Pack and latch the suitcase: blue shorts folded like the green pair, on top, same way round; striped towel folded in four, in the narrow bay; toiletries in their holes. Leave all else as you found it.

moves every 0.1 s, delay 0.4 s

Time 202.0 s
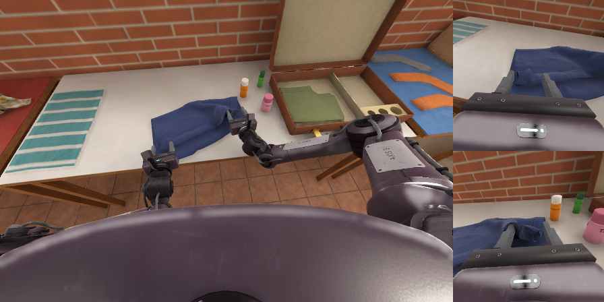C561 R512631377471513595596500529060e592576302 L437632330473534590596500529059e390598239

hold
hold
hold
R501503498497500500500
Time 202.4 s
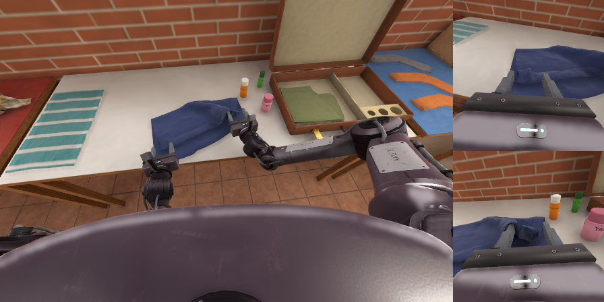C561 R513630375471514595596500529060e594576300 L438631328473534590596500529059e391598238

R501507497494500499500
R502510495491500497500
R503514493489500497500
R504513491488500497500
R503511489487500496500
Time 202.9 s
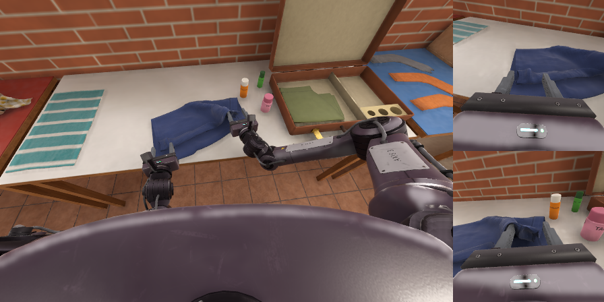C561 R513632375472517594596501529060e595576300 L438631328473534590596500529059e391598237

R504509488487500496500
R505507485487500496500
R505506482487500496500
R505505479487500496500
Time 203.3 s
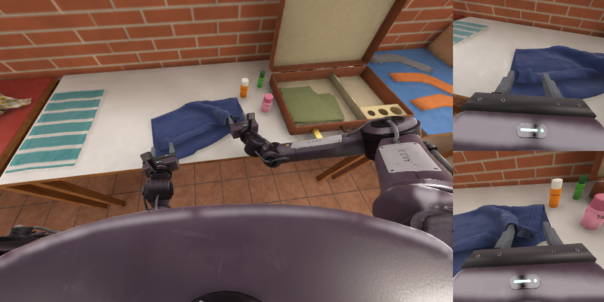C561 R514637372472531591596501529060e599574298 L438631328473534590596500529059e390598238

R505505480487499496500
R504504482487499496507
R502502484487500496500
R500498486487500496513
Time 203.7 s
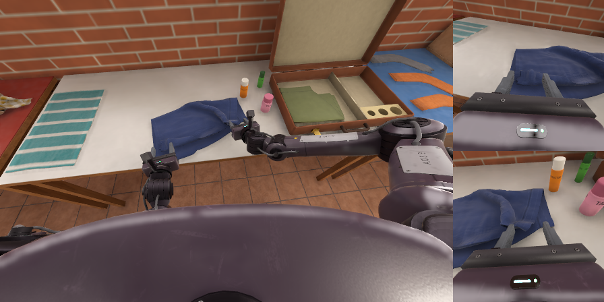C561 R515640366475550583596500528060e605571295 L438631328473534590596500529059e390598238

R498494488487500496500
R498491489487500496505
R498489491488500496500
R498488493490500496500
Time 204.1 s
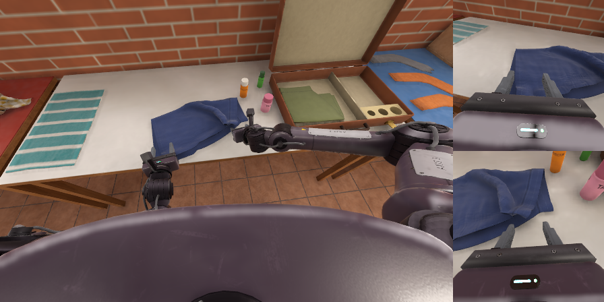C561 R517642358479568570596501529071e607572292 L438631328473534590596500529059e390598238

R498490495492500497500
R498493496495500498500
R499496497497500499500
R500498498499500500503
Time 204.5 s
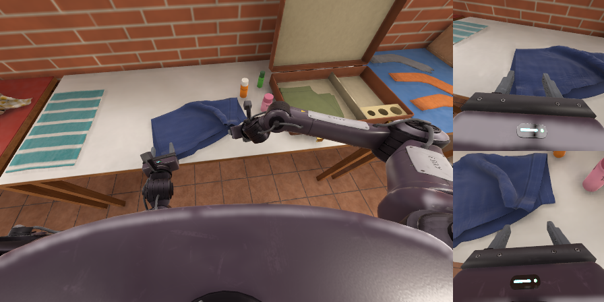C561 R516638354482579558596501529078e603573296 L438631328473534590596500529059e390598238

hold
hold
hold
hold
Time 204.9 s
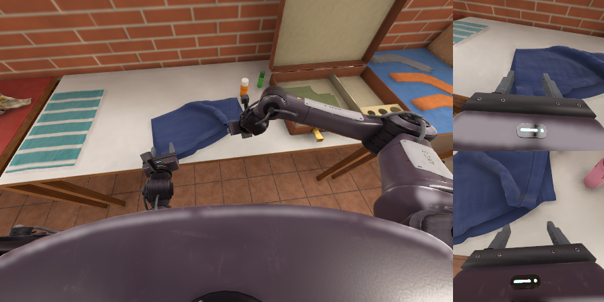C561 R515635353484585551596501528078e599572299 L438631328473534590596500529059e391598238

hold
R499498499500500499500 L499492505499500500505e501501499
R497496499499500499500e494495506 L498484512497500499513e501501497
R493494499 L497477519495500499500e503503499
R490493498498499499500 L496473524494500498521e502501508
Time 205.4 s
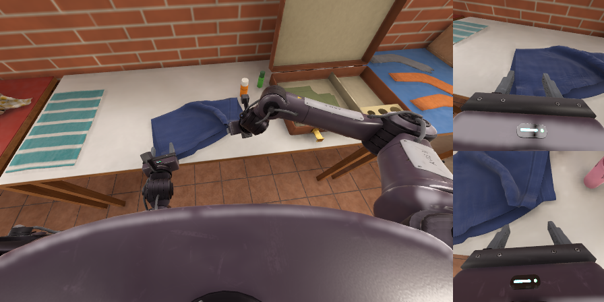C561 R515635353484585551596501528081e599572299 L438631328473534590596500529059e390598238

R488493497 L497476528493500498500e500498517
R486493498498500499500 L499481529492500498500
R485494498498500499500e482492512 L502487528491500497500
R485494498498500499500e483489512 L503491526489500496500
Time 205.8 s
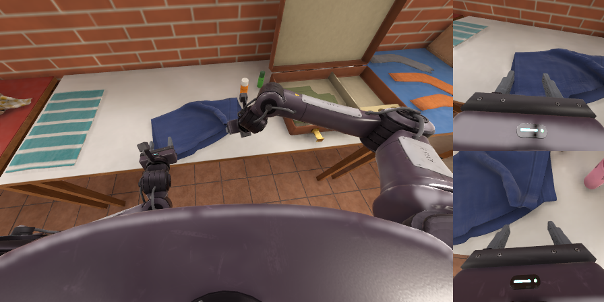C561 R514634353485585550596500528081e597570301 L437626334473538588596500529059e391599237

R484493498498500499500e481486512 L504493526488500496500e535533497
R480493497498500500500e478483513 L505495528487500496500e555543507
R478494498498500500500e475482513 L507497531486500496500e564539523
R477495499497500499500e473482511 L509498532485500495500e561525536
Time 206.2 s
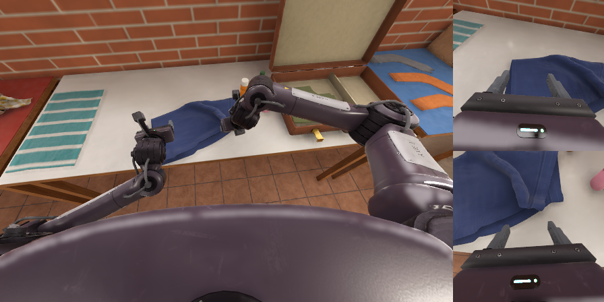C561 R507631352486587547596500529081e588567306 L436617348475552582596500529080e393601243

R476497498497500499500e472483510 L511499531486501495500
R475498497498500499500e471485508 L512501529486501496500
R474500497497500499500e469482507 L515504528486501496500
R472501498497500500500e468483505 L518508529486500496500
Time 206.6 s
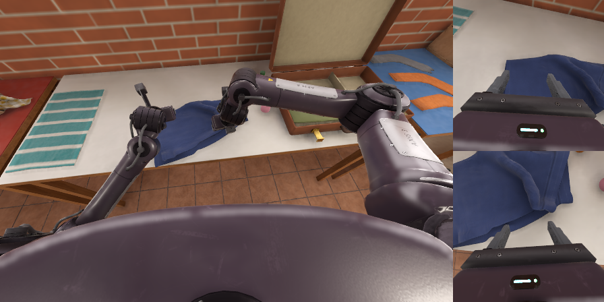C561 R499629352487589545596500529081e581561311 L438615360477567571595501530080e411613248

R472503498497500499500 L521514529486500496500
R472506498497500499500 L523518527487500496500
R473508497497500499500 L520521523487500495500
R476509498497500500500 L515523518487500495500
